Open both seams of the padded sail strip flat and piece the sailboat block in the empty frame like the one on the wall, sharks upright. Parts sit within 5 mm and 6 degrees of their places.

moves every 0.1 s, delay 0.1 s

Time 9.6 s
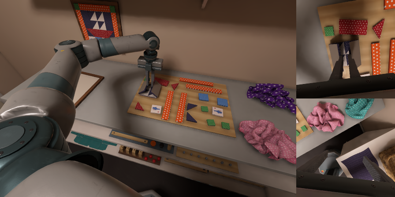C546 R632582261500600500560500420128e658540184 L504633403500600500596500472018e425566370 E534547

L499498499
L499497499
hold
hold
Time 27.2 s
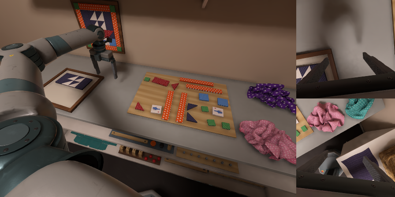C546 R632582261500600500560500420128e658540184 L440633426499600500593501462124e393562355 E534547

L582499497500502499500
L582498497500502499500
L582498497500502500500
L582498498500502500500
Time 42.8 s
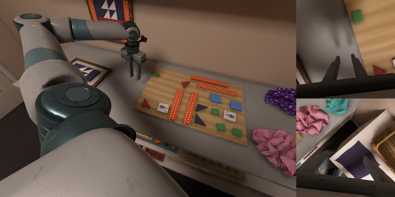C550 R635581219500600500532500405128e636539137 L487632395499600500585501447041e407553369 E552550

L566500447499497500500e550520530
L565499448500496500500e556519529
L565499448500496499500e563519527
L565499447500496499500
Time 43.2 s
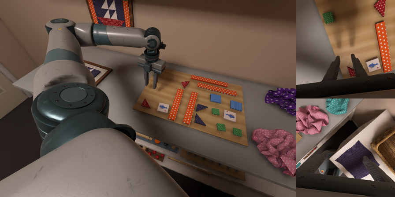C550 R635580219500600500532500405128e635538137 L507631379499600500587501450041e420558376 E552550

L565499447499496499500
L565499448
L564499448499497500500
L562500450500496500500
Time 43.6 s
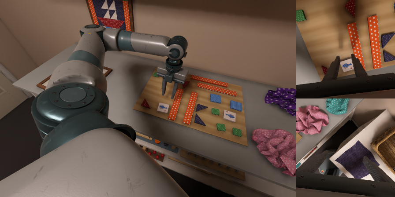C550 R635581219500600500532500405128e635539137 L530632361499600500589500454041e445566384 E552550

L555501455500496500500
L546503462500496499500
L533506473e545509496
L521509482500498499500
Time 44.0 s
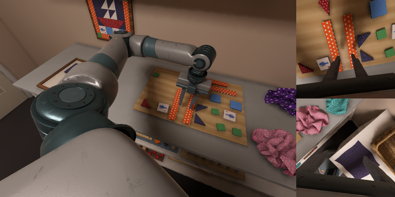C550 R635581218500600500532500405128e635539137 L548632346499600500591501458041e472572386 E552550

L511508491
L504506496
L500504499
L499503500
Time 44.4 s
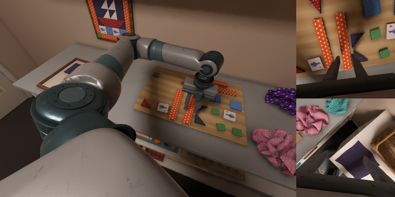C550 R635581218500600500532500405128e635539137 L553635343500600500591501459041e479574385 E552550

hold
hold
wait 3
L498500500
hold
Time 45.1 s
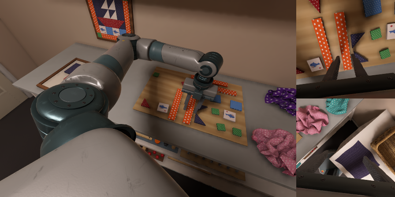C550 R635581218500600500532500405128e635539137 L553636343500600500591500459041e479574385 E552550

hold
hold
L500502501
L501505503
L502507503500499500500
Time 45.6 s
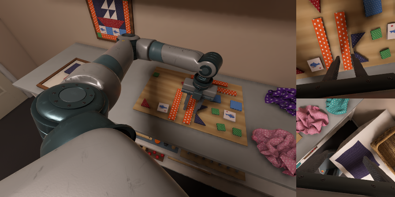C550 R635581218500600500532500405128e635539137 L553636343500600500591500459041e479575385 E552550

L502508503
L501509502
L500511501
L499510500
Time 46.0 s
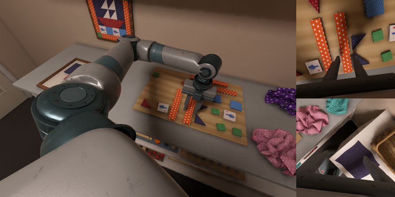C550 R635581218500600500532500405128e635539137 L553640344500600500591500460041e479577384 E552550

L499507500
L500503500
L500501500
hold
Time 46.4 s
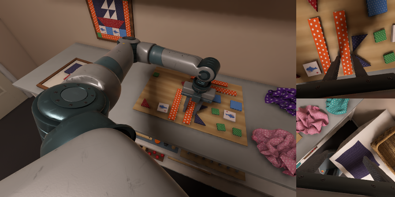C550 R635581218500600500532500405128e635539137 L554642344500600500591500460041e479578384 E552550

hold
L499500500500500500489
hold
hold
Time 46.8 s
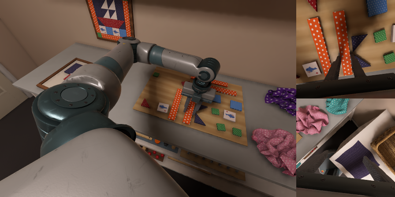C550 R635581218500600500532500405128e635539137 L554642344499600500591501460035e479578384 E552550

hold
L499500500500500500492
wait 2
L498491500
L495482502
L483474511500497500500
L467474521500493500500
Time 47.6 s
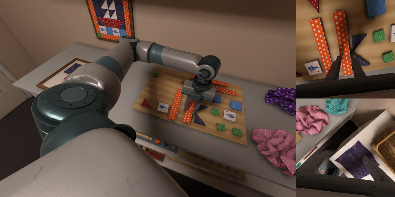C550 R635581218500600500532500405128e635539137 L552638345500600500592500460035e477575385 E552550

L450479532500488500500
L439484539500484500500
L432491543500481500500e416477496
L431495544500480500500
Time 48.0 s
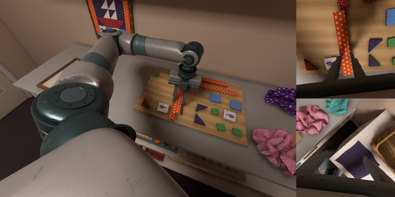C550 R635581218500600500532500405128e635539137 L533632358500600500597500477035e453569385 E552550

L431498544500480500500
L431499544500480501500
L431499544500480501500
L431499544500480501500
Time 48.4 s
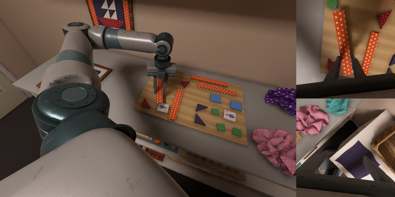C550 R635580219500600500532500405128e635539137 L513632371500600499600500498035e431563381 E552550

L431499544501480500500
L431499544501480500500
L431499544501481500500
L431498544501481501500
